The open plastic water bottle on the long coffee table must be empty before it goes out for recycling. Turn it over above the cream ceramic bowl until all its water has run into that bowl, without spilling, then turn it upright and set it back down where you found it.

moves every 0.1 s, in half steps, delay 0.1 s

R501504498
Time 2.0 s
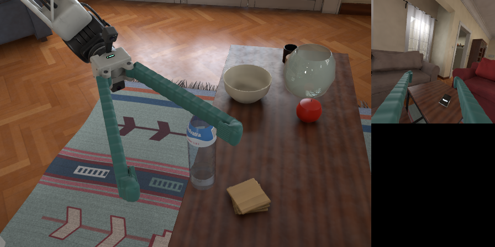C542 R500608341556517419418498443190e392484378

R498506503
R492510512500498500497
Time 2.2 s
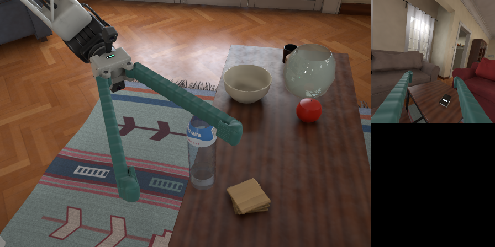C542 R500608341556517419418498443190e392484378

R482516524500496500500
R472524534500494500497
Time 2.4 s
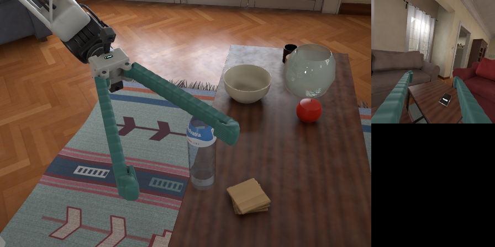C542 R497610345557516420419498441186e391484380

R460534548500490500500
R452542561500488500497
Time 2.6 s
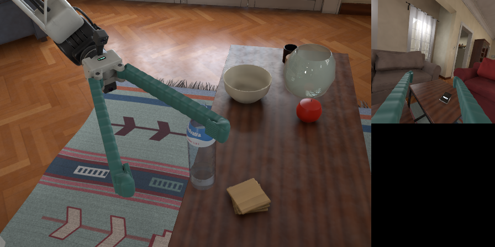C542 R492614350561516422422498438183e389485384

R446546570500488500500
R445548574500488500497
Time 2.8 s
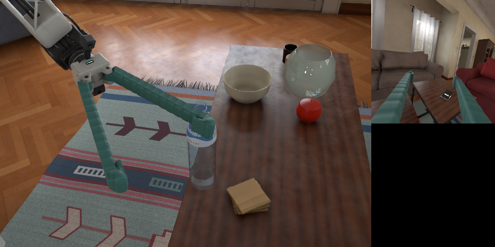C542 R486618358565515426425498434180e386487391

R445550574502488501500
R445552574502488501497
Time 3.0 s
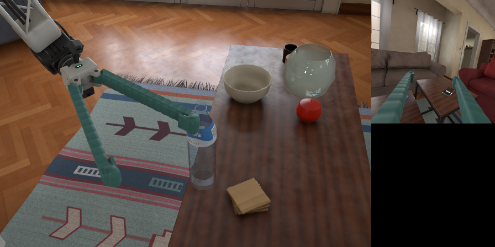C542 R480623366569514429429499430177e383489398

R448554574502488501500
R449554576502486501500
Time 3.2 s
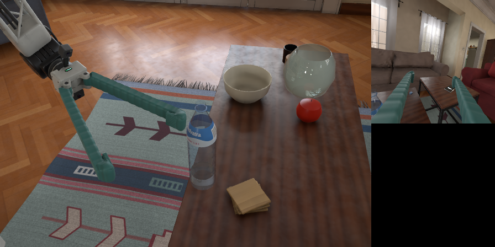C542 R476627373572514432432499427175e379493406

R451554576502486501500
R453556577502486501494
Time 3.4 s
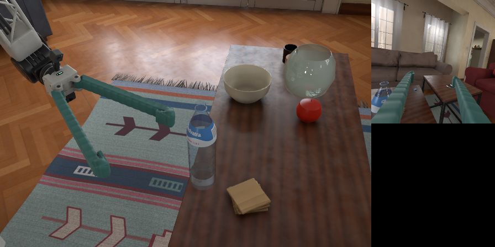C542 R470633381576513437436499423175e375496414

R458560577502484501500
R462560578502482501496
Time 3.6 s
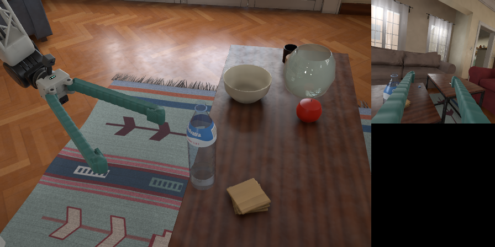C542 R465639389580513442441499419169e370501422

R466562579500480500500
R472564578500480500497
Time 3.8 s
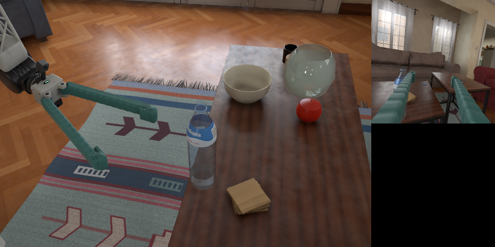C542 R460647400586512449449499414165e366507430

R482568577500478500500
R492572577503476499497
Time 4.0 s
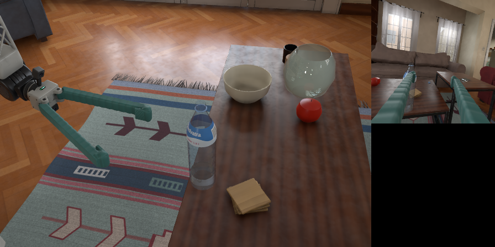C542 R459652406588511455454499411164e362514439

R511576573503472499500
R531576564500470500500
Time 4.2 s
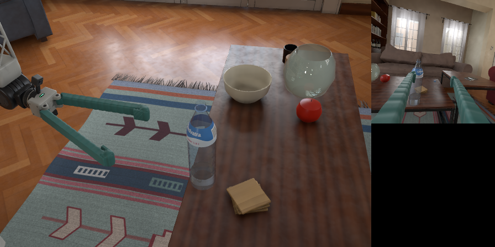C542 R461662416593510466466500406161e361521446

R554572548500470500500
R573564532500472500494
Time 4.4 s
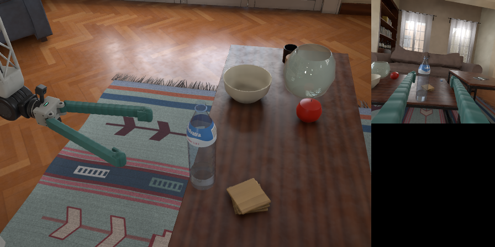C542 R467669421596509475475500403159e366530452

R576550515500476500500
R569538505500480500496
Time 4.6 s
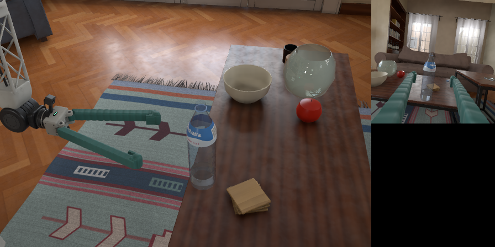C542 R473673422598508481481500402155e375537455

R553524500502486501500
R537514496502490501500
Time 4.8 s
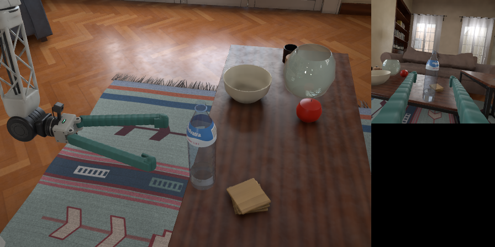C542 R480676423599509486486500401152e382540454

R519508496
R508506498
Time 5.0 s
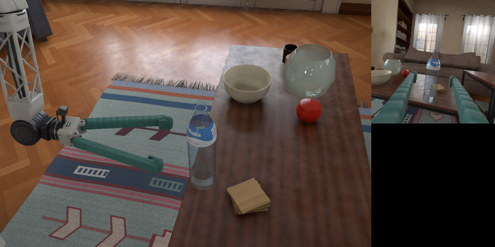C542 R481677422599509488488500401152e385541453

R504502498
hold
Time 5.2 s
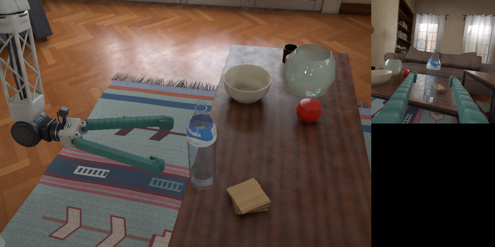C542 R481677422599509488488500401152e386541453

R501502498
hold
hold
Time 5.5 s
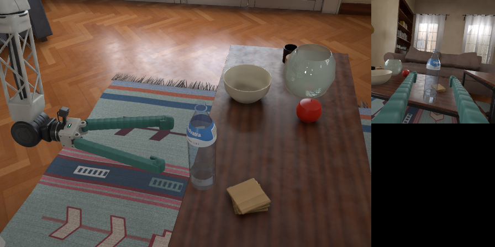C542 R481677422599509488488500401152e386541453

R503504499
hold
R501504498
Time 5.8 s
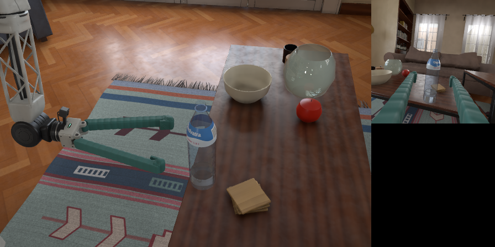C542 R482677422599509488488500401152e386541453

hold
hold
R510504499500500500497
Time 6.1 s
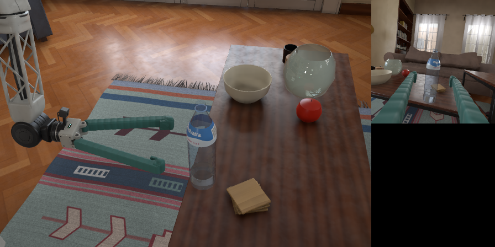C542 R482677422599509488488500401152e386541453

R523504498500500500491
R543504497
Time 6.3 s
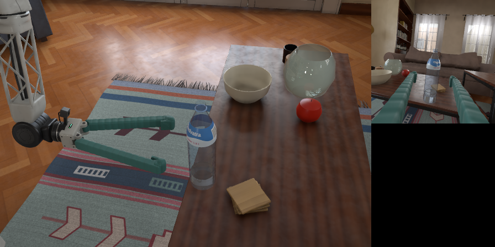C542 R484677422599509488488500401152e388542453

R558506496500500500481
R574508494
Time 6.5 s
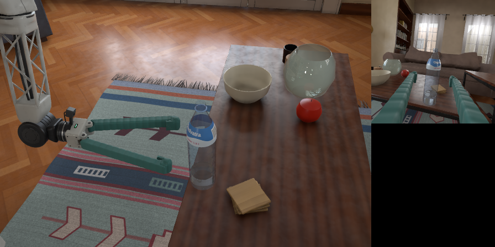C542 R492678422599508487487500401139e394541450

R578508492500498500478
R572508493
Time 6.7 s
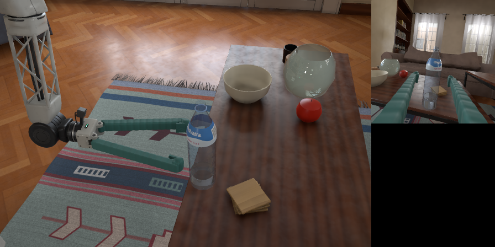C542 R500678421599508487487500401122e402542446

R559508494500496500486
R542506495
